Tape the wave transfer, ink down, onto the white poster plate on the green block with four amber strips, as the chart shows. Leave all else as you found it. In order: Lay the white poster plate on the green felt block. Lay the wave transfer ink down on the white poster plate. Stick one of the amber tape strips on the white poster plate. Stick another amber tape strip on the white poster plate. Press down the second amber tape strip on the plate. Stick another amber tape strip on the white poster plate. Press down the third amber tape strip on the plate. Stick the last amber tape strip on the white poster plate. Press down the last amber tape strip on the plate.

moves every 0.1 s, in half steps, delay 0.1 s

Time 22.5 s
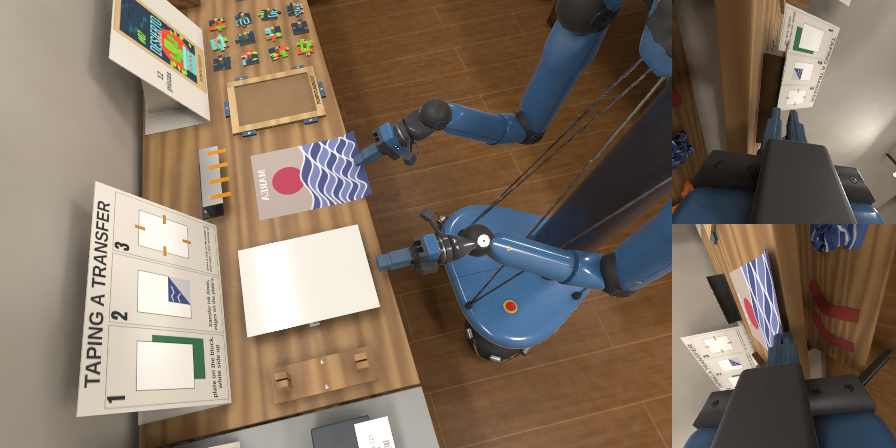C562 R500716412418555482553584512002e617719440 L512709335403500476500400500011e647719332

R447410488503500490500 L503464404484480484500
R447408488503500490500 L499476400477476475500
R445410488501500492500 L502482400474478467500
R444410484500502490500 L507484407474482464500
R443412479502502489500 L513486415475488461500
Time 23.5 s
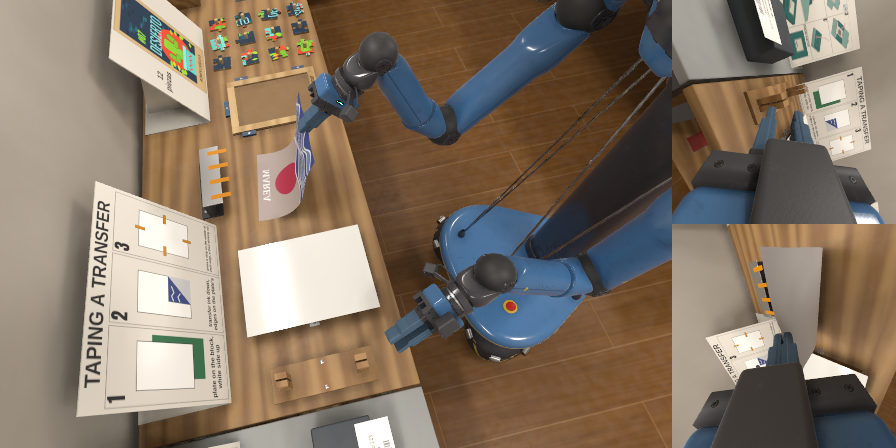C562 R469669401430570485568571515002e554693422 L517697290419534452447423536023e631719332

R439424463503500488500 L521480470476524466500
R438424461503498488500 L521480478475528469500
R445424458505492487500 L521478485475530471500
R457428454511486485500 L522476489474532474500
R479442451520474483500 L523476491474534477500
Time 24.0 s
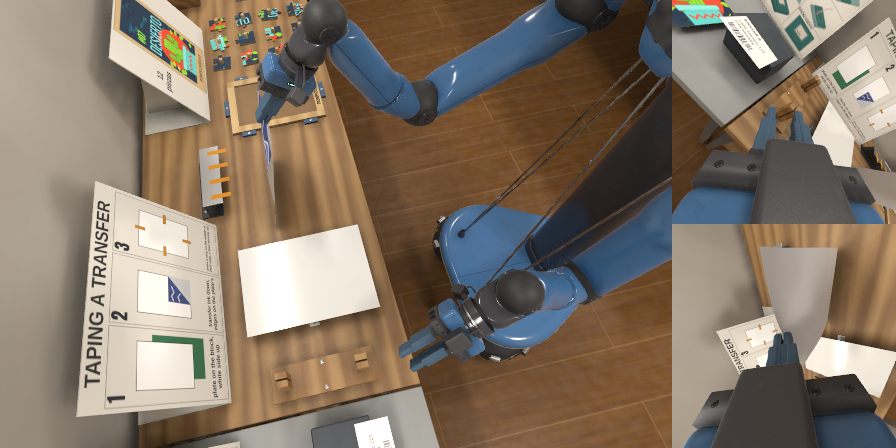C562 R452648390441579486577561520002e535663414 L523692282421549462440453565023e623718327

R502456447528460480500 L524478493473534480500
R513464446532452482500 L525478497474534481500
R517468448532446487500 L526476499473536483500
R516482454533438494500 L524478500474534484500
R515492455530432501500 L523480501476530487500
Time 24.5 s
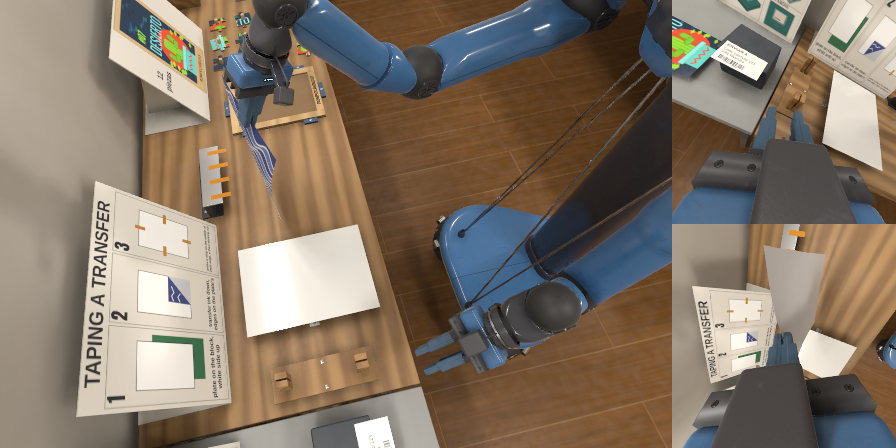C562 R452636376459591490570538561002e531635405 L530686281421556475460484590023e618716321

R514496458528430502500 L517486500481524491500
R512496459528430505500 L512492499488516494500
R514498458528430505500 L506494501
R515496460530430503500 L501498502497502500500
R511496460529430506500
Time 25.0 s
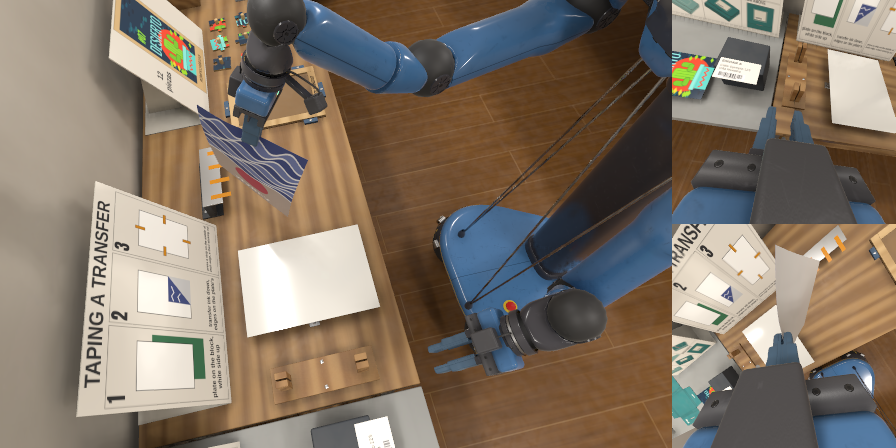C562 R456634364464593491514515598002e534628398 L534682281421559482478500597023e615714317

R509498461529430509500
R503500463531432512500
R497502465530434515500
R494502465529434516500
R496502464530434518500
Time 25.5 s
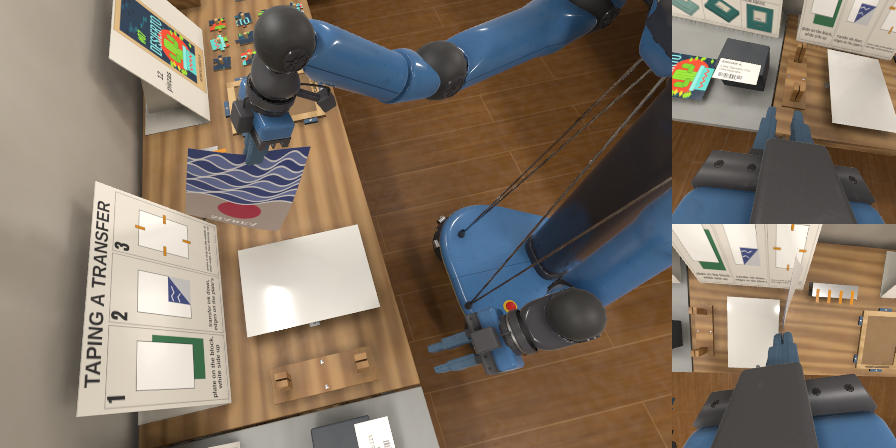C562 R457634354460592494451485586002e537625392 L534682281421559482478501598023e616715317

R497502465530434518500
R496502464530434518500
R493502463530436518500
R490504458530438521500
R478510449527448530500
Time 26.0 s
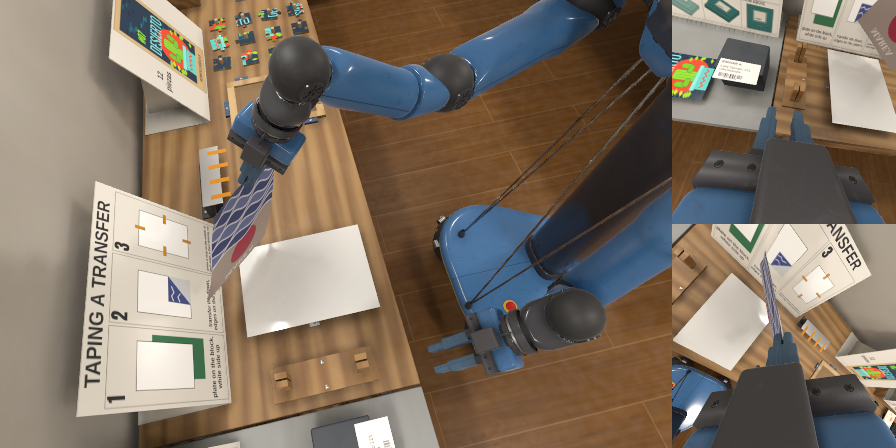C562 R456635344450586491417456534002e540627387 L534682281421559482478501598023e616715317

R465516441521460536500
R462516441518470539500
R465514448516474536500
R475510461510480527500
R483506476506488518500
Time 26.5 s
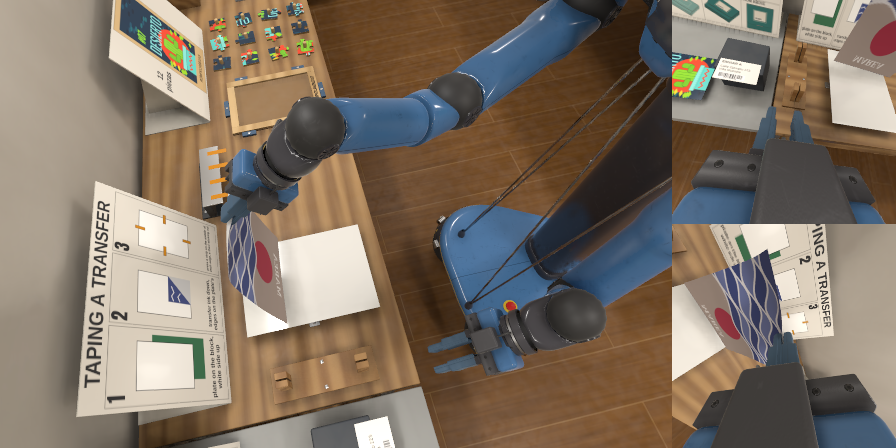C562 R447639329430570486430429492002e544633382 L534682281421559482478501598023e616715317

R492502489
hold
hold
hold
R500498500
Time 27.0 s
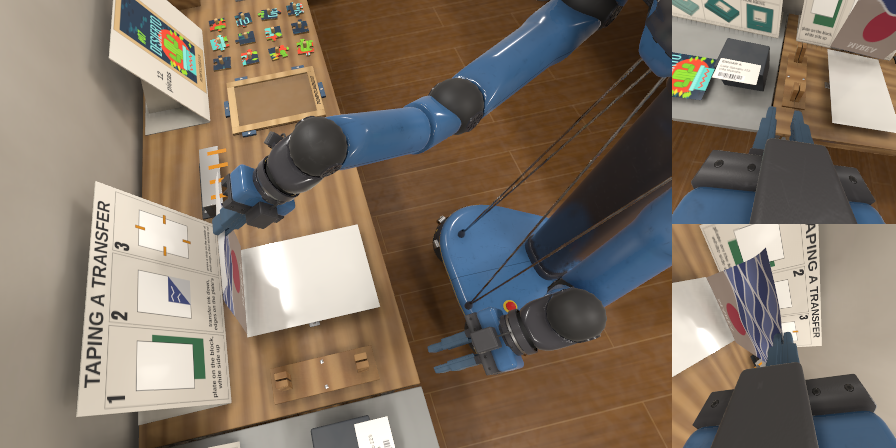C562 R445640325425565483437424487002e545635381 L534682281421559482478501598023e616715317

hold
hold
L501500502
R503500500501498502500
hold
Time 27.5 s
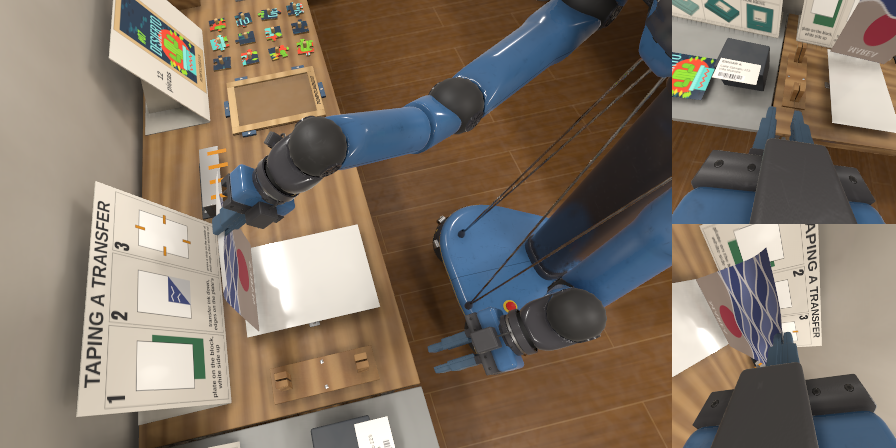C562 R445640325425565483437424487002e545635381 L534682281421559482478501598023e616715317

R500500500500500500500
hold
R508502501
R525510504500500497500
R545524507
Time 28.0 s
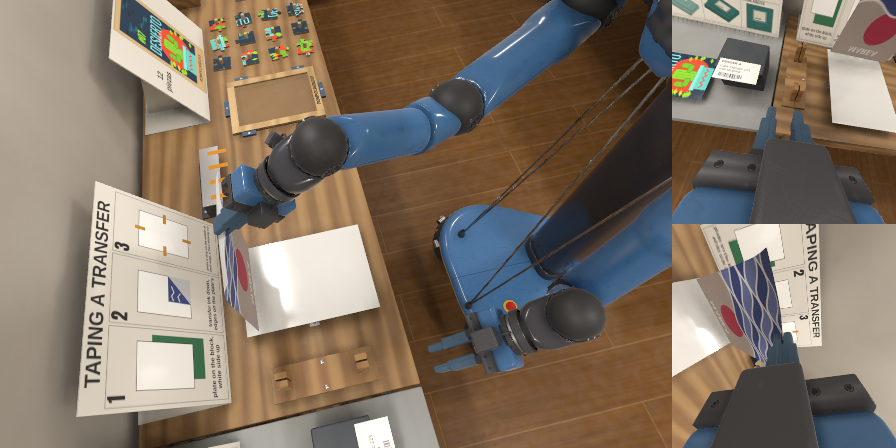C562 R446640325425564483437423486002e545637381 L534682281421559482478501598023e616715317

R563532512502500496500
R571540513502500496500
R572546515502500496500
R572552515
R570556516500502497500
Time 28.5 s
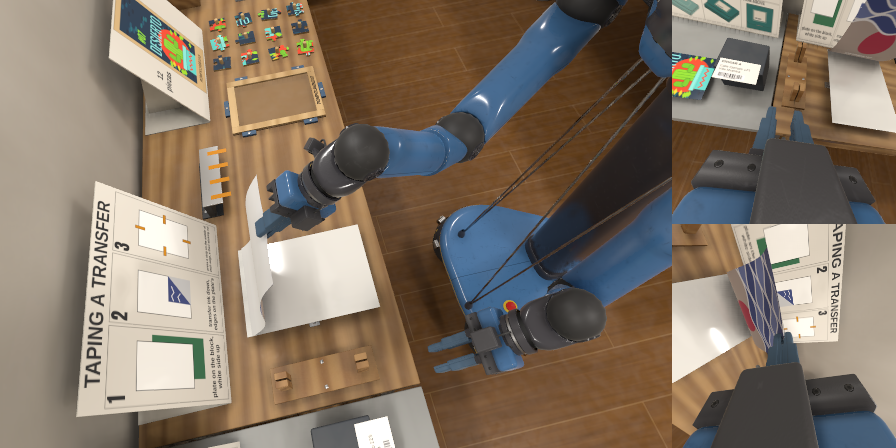C562 R462649328428567484435426485002e552658381 L534682281421559482478501598023e616715317

R568560515
R565564515
R561568513500500500500
R555570512500500503500
R551574513501500504500
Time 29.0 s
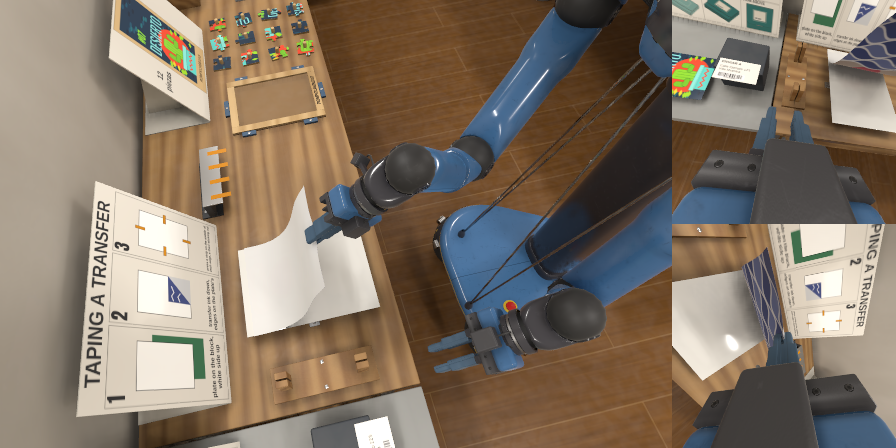C562 R480666332428567484434426486002e564680385 L534682281421559482478501598023e616715317

R547574511499500506500
R544574510499500506500
R542574507499500508500
R537574508497500510500
R535572507498500511500
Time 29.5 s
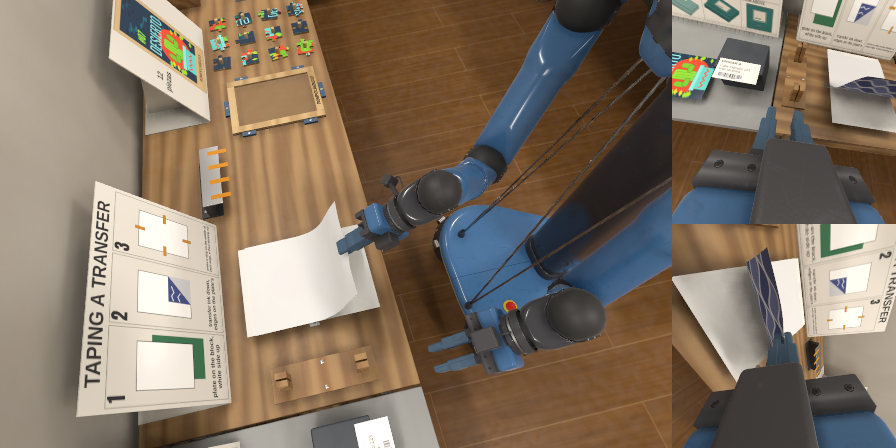C562 R493687335424563483439422486002e578698394 L534682281421559482478501598023e616715317

R527566507498500511500
R521558505497500510500
R515548504499500508500
R511540502500500507500
R507528500498500504500
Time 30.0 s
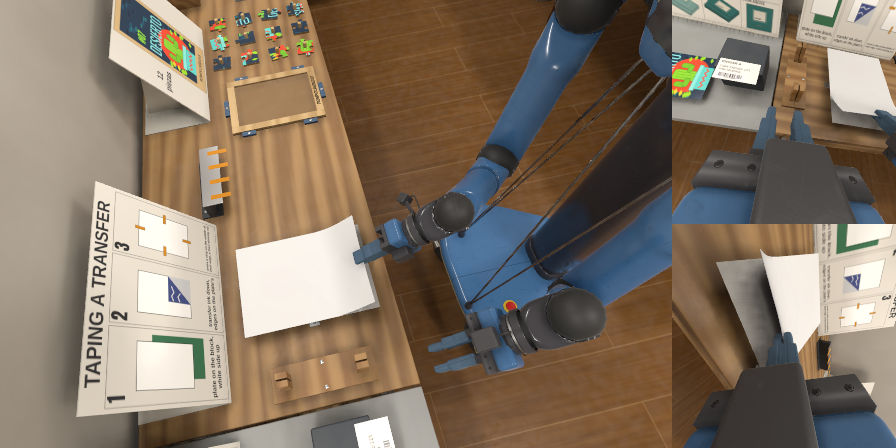C562 R500704337418555482446417488002e590709405 L534682281421559482478501598023e616715317

R503514500
hold
hold
hold
R506500501
R511500502501498502510
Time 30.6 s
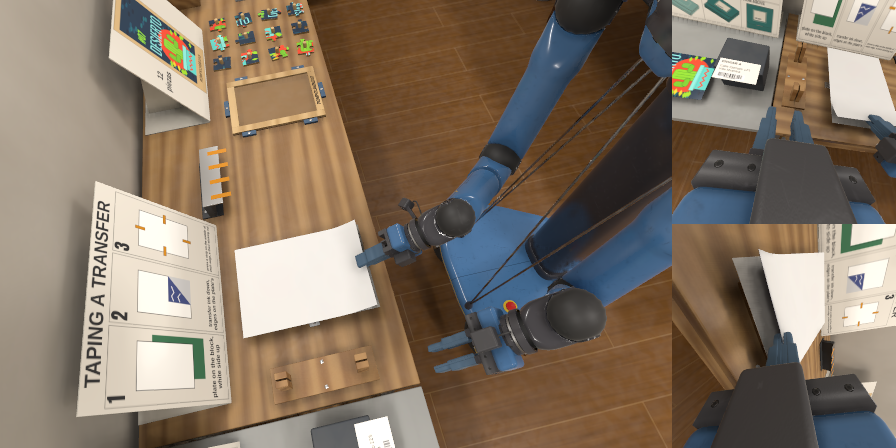C562 R501708337418554482448416489002e592710407 L534682281421559482478501598023e616715317

R508500501501498502508
R503500500500500500500
hold
R500500500
hold
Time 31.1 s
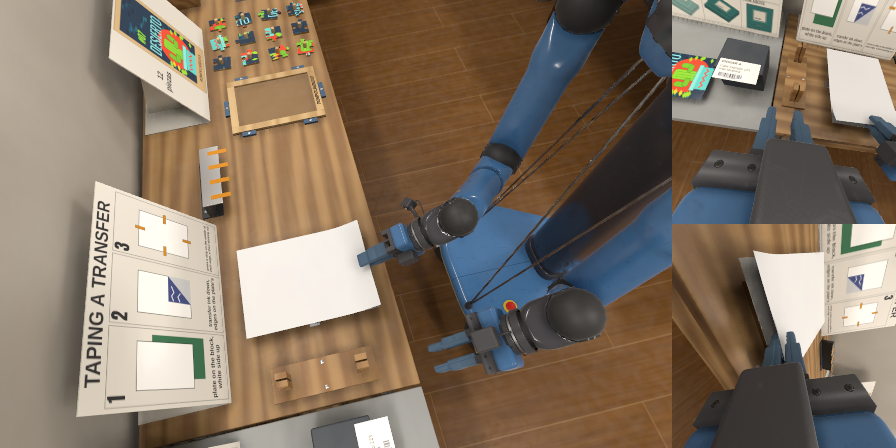C562 R503708337417553481448415488009e593710407 L534682281421559482478501598023e616715317

R504500502
R518500504
R532500507
R537498508
R536500509
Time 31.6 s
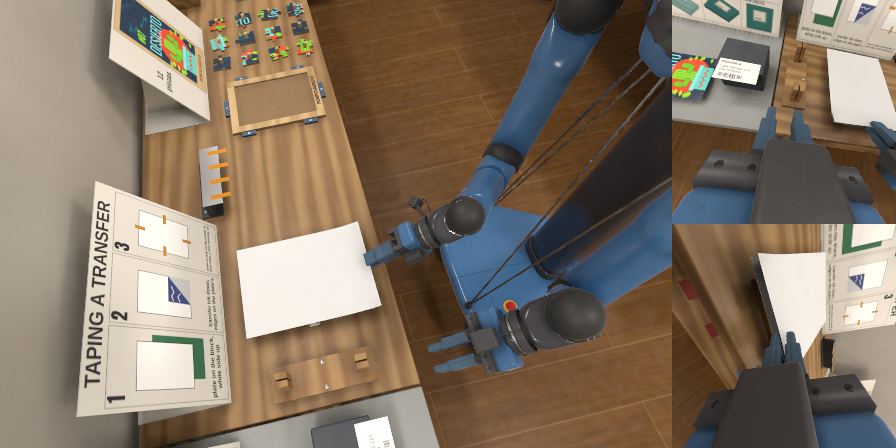C562 R507708338418553481448415488009e595712409 L534682281421559482478501598023e616715317

R522500506
hold
hold
hold
hold
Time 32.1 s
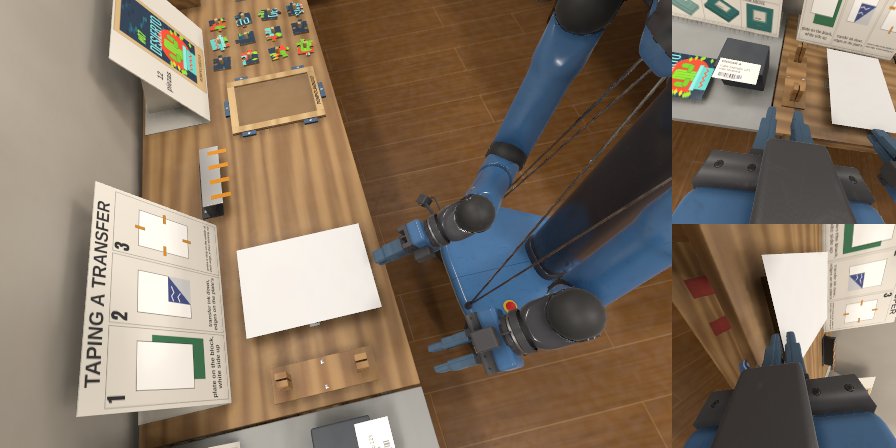C562 R511708339417553481448415488009e597713411 L534682281421559482478501598023e616715317

R498482511
R491464526499500498515
R473450541493504497500 L500500500
R455448554487510495500
R432466556480516492500
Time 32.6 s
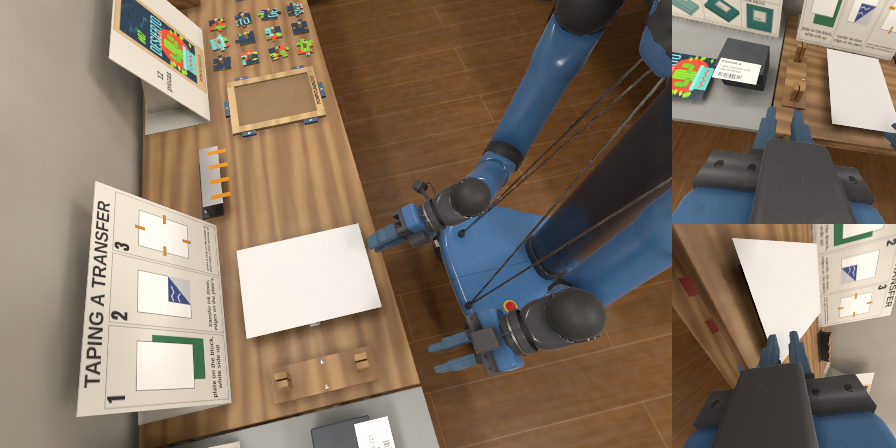C562 R507700346418554481447416493024e595712411 L534682281421558482478501598023e616715317

R415488553473520490500
R409498551467522489500
R407500552465524488500
R409500551465526488500
R409500551465526488500
